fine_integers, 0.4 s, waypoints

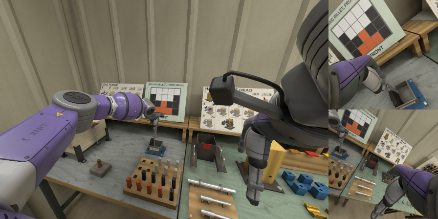R 408 -17 1103, 0 0 -100, 100 0 0, 96, tips 15 -12 123, 21 106 124, 4 106 125, -13 107 122. L 706 402 919, 5 7 -100, -95 -30 -6, 3, tips 15 -34 124, 16 -57 125, 6 -45 63, -10 -43 56. Base. Camera 187 46 1281, 82 46 -34, 49 -87 0
40850,-1740,110282,22220,22200,-2,9600,1495,-1205,12306,2111,10566,12423,395,10633,12532,-1255,10670,12162,70583,40233,91866,-24732,18053,35,279,1485,-3353,12399,1591,-5717,12522,607,-4548,6326,-1028,-4261,5582,0,0,0

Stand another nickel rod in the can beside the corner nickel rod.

40855,-1762,110295,22225,22201,-4,9600,1492,-1200,12307,2112,10562,12425,393,10631,12533,-1256,10666,12164,70677,40295,90419,-24879,17832,48,0,1885,-6053,11200,2110,-3219,11321,599,-4489,6335,-1028,-4361,5582,3,1,0
